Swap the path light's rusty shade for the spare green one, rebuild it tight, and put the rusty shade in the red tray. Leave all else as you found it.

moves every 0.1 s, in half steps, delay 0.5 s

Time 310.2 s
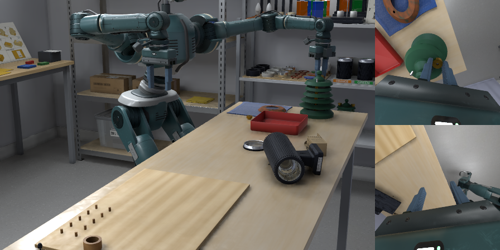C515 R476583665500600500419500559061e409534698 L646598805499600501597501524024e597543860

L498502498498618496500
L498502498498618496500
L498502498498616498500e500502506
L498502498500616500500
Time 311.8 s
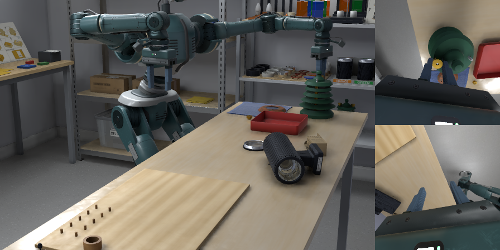C515 R476583665500600500419500559061e409534698 L646598805501600499434500425029e597545862

L504504498500380500500
L500500500500384500500e500498498
L500498502500382502500
L500498500500384502500e500496496
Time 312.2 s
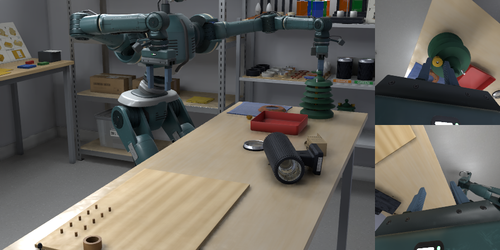C515 R475583665500600501419500559061e409534698 L645597805501600500506500400030e597544861

L500500500500384502500
L500500500500382502500e500494496
L500500502500382502500
L500498500500384500500
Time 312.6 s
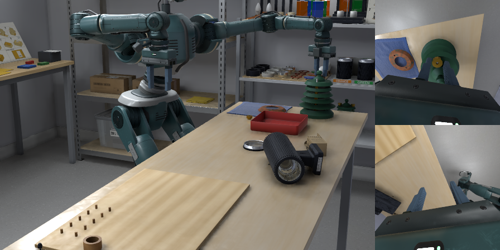C515 R476583665500600501419499559061e409534698 L646598805500600501589500454030e597544861

L500500500500382502500e500494498
L500500500500382502500
L500500498500384500500
L500502500500382502500
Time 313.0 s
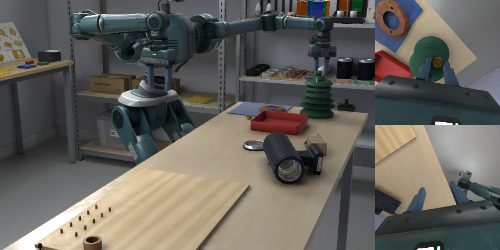C515 R476583665500600501419499559061e409534698 L646598805499600501595500530030e597543860

L500500500500382502500e498494502
L500502500500382502500
L502502500500382502500
L500500500500382500500e498494504
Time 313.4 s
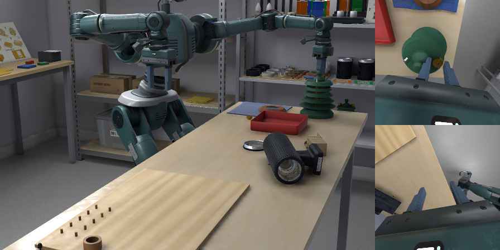C515 R476583665500600500419500559061e409534698 L646598805499600500526500597030e597542860

L500498500500382500500
L500500498500384502500
L500504500500384502500e498492500
L500504500500382502500
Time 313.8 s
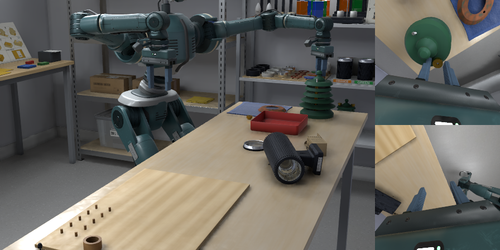C515 R476583665500600501419499559061e409534698 L646598805499600499450500586030e597542861

L500500500500390500500
L500502500500432500500
L500502500500476500500
L500500500500496500500
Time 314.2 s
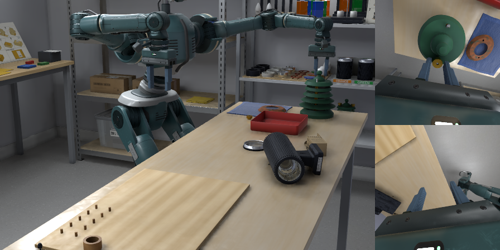C515 R476583665500600501419499559061e409534698 L646598805500600499401500515030e596540861

hold
L500500500500508500484
L500500500500550500500
L500500502500596498500e500500502
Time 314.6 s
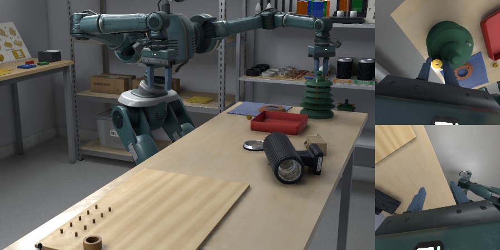C515 R476583665500600501419499559061e409534698 L646598804501600499407500462030e596540861

L498500500500614498500
L500500500500616500500
L500500500500616500500e502506496
L500500500500618498500
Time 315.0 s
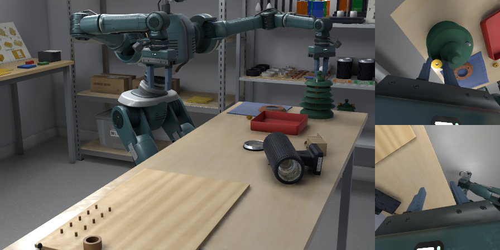C515 R476583665500600501419499559061e409534698 L646598805500600499402500478025e596540861

L500500500500618498500e498500502
L500500500500618498500
L500500498498616498500
L500500498498618498500e500504502
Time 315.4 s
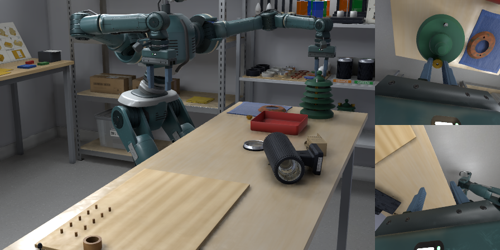C515 R476583665500600500419500559061e409534698 L646598805499600499428500570024e596541861

L500502498500618498500
L500502498500618498500
L500502498500616498500e500498498
L500502498500616498500
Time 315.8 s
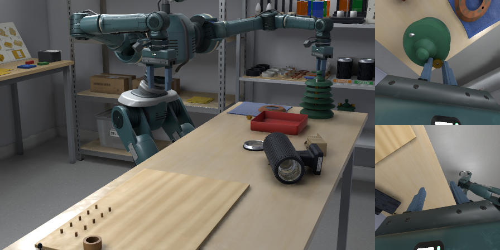C515 R476583665500600500419500559061e409534698 L646598805499600499498500600024e597542861

L500502498500618498500
L500502498500618498500
L500502498500616496500e500498502
L500502498500618496500
